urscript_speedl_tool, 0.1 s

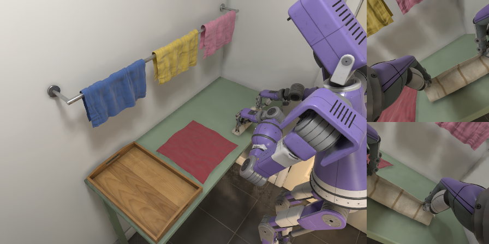R 406 899 1102, -29 95 13, -72 -31 62, 0, tips 15 41 125, 21 52 126, 4 50 124, -12 45 121. L 294 895 967, -18 95 27, 72 31 -62, 0, tips 11 -47 123, 21 -53 126, 4 -62 124, -12 -50 120. Base. Camera 972, -1 68 74, 100 2 0

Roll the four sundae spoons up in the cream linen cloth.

speedl(in_tool([-0.003, 0.013, -0.003, 0.03, -0.03, -0.01]), a=5) # right
rq_move(255) # right
set_thumb([0.000, 0.000, 0.000]) # right
set_index([0.000, 0.000, 0.000]) # right
set_middle([0.000, 0.000, 0.000]) # right
set_ring([0.000, 0.000, 0.000]) # right
speedl(in_tool([0.001, -0.017, 0.007, 0.00, 0.00, 0.00]), a=5) # left
rq_move(255) # left
set_thumb([0.000, 0.000, 0.000]) # left
set_index([0.000, 0.000, 0.000]) # left
set_middle([0.000, 0.000, 0.000]) # left
set_ring([0.000, 0.000, 0.000]) # left
set_base([0.000, 0.000, 0.00])
